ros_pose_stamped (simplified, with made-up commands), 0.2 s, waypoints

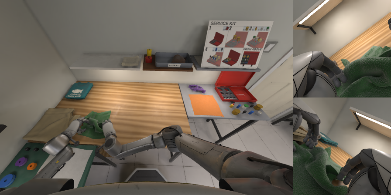R 448 298 29, 38 28 -88, 81 35 46, 37, tips 14 25 133, 25 79 136, 6 79 136, -11 79 131. L 468 468 32, 40 -1 -92, -92 2 -40, 37, tips 14 -25 134, 24 -79 135, 6 -79 135, -11 -79 131. Base. Head 0 48. Camera 131 4 737, 67 0 -75, 0 -100 0
right_pose: {position: {x: 0.4484, y: 0.2984, z: 0.0289}, orientation: {x: 0.524, y: 0.816, z: 0.229, w: 0.087}}
right_gripper: {position: 0.0375}
right_thumb: {thumb_x: 0.0144, thumb_y: 0.0249, thumb_z: 0.1335}
right_index: {index_x: 0.0251, index_y: 0.0785, index_z: 0.1356}
right_middle: {middle_x: 0.0064, middle_y: 0.0786, middle_z: 0.1355}
right_ring: {ring_x: -0.0113, ring_y: 0.0794, ring_z: 0.1311}
left_pose: {position: {x: 0.4683, y: 0.4685, z: 0.0315}, orientation: {x: -0.684, y: 0.701, z: -0.144, w: 0.143}}
left_gripper: {position: 0.0375}
left_thumb: {thumb_x: 0.0144, thumb_y: -0.0251, thumb_z: 0.1337}
left_index: {index_x: 0.0245, index_y: -0.0789, index_z: 0.1349}
left_middle: {middle_x: 0.0064, middle_y: -0.0787, middle_z: 0.1350}
left_ring: {ring_x: -0.0115, ring_y: -0.0792, ring_z: 0.1313}
base: {forward: 0.0000, left: 0.0000, turn_left: 0.000}
head: {pan: -0.002, tilt: 0.839}

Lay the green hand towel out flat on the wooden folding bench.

right_pose: {position: {x: 0.4469, y: 0.2809, z: 0.0276}, orientation: {x: 0.528, y: 0.812, z: 0.230, w: 0.092}}
right_gripper: {position: 0.0443}
right_thumb: {thumb_x: 0.0134, thumb_y: 0.0180, thumb_z: 0.1344}
right_index: {index_x: 0.0251, index_y: 0.0777, index_z: 0.1356}
right_middle: {middle_x: 0.0064, middle_y: 0.0778, middle_z: 0.1355}
right_ring: {ring_x: -0.0113, ring_y: 0.0788, ring_z: 0.1311}
left_pose: {position: {x: 0.4655, y: 0.4524, z: 0.0289}, orientation: {x: -0.683, y: 0.701, z: -0.148, w: 0.142}}
left_gripper: {position: 0.0450}
left_thumb: {thumb_x: 0.0135, thumb_y: -0.0180, thumb_z: 0.1346}
left_middle: {middle_x: 0.0064, middle_y: -0.0788, middle_z: 0.1349}
left_ring: {ring_x: -0.0115, ring_y: -0.0788, ring_z: 0.1313}
